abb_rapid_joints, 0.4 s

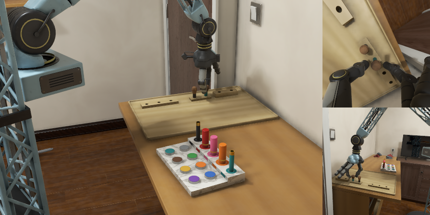R joints 3 52 -4 96 15 28 -51, 786 -65 66, 10 5 -99, 84 52 11, 38, tips 0 -32 176, 30 125 157, 0 29 178, -30 125 157. Torso joints 609. Camera -374 -1220 690, 56 72 -41, 78 -63 -4
MoveAbsJ [3.4,51.6,-4.3,95.8,15.0,28.0,-50.7], vmax, fine, tool0;
g_MoveTo 38.0;
Set_thumb [0.0,-31.9,175.8];
Set_index [30.3,124.8,156.7];
Set_middle [0.0,29.5,178.2];
Set_ring [-30.3,124.8,157.0];
Set_torso [609.3];

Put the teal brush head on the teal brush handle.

MoveAbsJ [3.9,53.9,-3.7,95.3,15.0,26.1,-51.0], vmax, fine, tool0;
g_MoveTo 25.7;
Set_thumb [0.0,-25.3,175.7];
Set_index [30.3,125.7,156.2];
Set_middle [0.0,22.6,178.2];
Set_ring [-30.3,124.1,156.8];
